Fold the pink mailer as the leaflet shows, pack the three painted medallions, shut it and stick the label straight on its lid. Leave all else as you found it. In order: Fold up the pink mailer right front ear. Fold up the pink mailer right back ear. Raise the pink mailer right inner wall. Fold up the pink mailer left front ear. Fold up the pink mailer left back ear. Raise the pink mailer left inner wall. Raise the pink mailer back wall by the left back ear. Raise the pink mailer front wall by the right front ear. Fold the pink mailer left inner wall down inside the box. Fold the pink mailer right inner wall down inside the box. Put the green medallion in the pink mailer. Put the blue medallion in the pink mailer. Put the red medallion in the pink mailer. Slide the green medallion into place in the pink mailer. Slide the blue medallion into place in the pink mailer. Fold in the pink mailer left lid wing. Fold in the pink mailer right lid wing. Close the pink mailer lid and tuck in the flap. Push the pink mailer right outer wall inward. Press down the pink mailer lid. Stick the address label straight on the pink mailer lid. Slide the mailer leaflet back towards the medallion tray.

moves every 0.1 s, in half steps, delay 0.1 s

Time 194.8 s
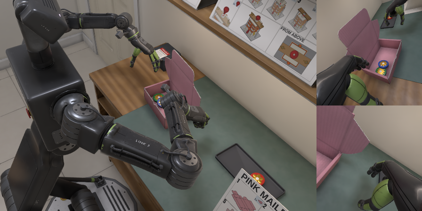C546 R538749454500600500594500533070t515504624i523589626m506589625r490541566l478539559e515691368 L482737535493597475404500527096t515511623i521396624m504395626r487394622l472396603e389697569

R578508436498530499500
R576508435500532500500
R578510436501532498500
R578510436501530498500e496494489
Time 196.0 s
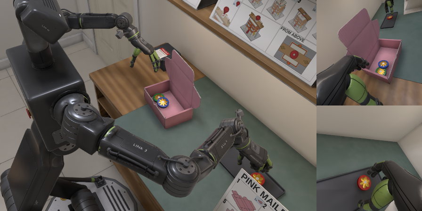C546 R590756412499600500594501465070t515504624i523589626m506589625r490541566l478539559e514692367 L482737535493597475404500527096t515511623i521396624m504395626r487394622l472396603e389697569

R516500483
hold
R496496500498500499500
hold
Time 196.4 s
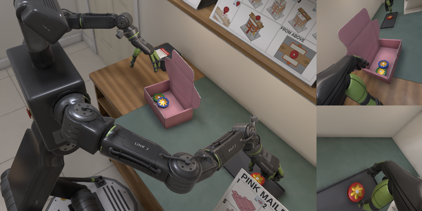C546 R595757408500600501591500460070t515504624i523589626m506589625r490541566l478539559e515692368 L482737535493597475404500527096t515511623i521396624m504395626r487394622l472396603e389697569

hold
hold
R492536503t500501500i500499500
R484570506e500524515
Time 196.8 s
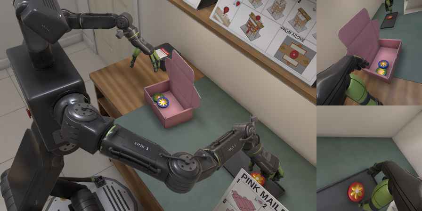C546 R595757408500600500591500460070t515504624i523589626m506589625r490541566l478539559e515693369 L482737535493597475404500527096t515511623i521396624m504395626r487394622l472396603e389697569

R487562505
R494534504
R496520500
R496518498
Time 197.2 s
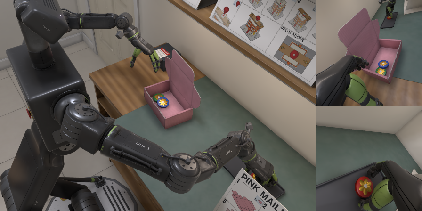C546 R593769409500600500591500460069t515505624i523589626m506589625r490541566l478539559e515697371 L483737535493597475404500527096t515511623i521396624m504395626r487394622l472396603e389697569

R496512498
Rm500500501
hold
Ri501500500m500500501
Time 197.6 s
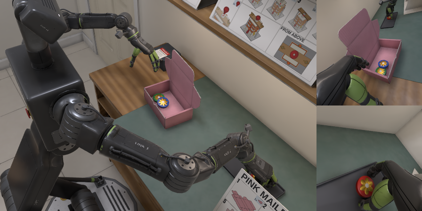C546 R593770409501600500591499460069t515505624i523589626m506589625r490541566l478539559e515697371 L482737535493597475404500527096t515511623i521396624m504395626r487394622l472396603e389697569

hold
Rt500506500i501496500m500495501
Ri500496500
Ri500496500
Rt500506500i500495500m500495500
hold
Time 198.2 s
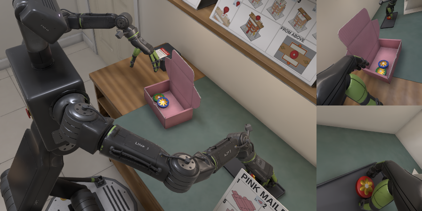C546 R593770409501600500591499460064t515507624i524584626m506587625r490541566l478539559e515697371 L482737535493597475404500527096t515511623i521396624m504395626r487394622l472396603e389697569

Rt500506500i500495500
Rm500500501
Rt500506500
Rt500506500i499495500
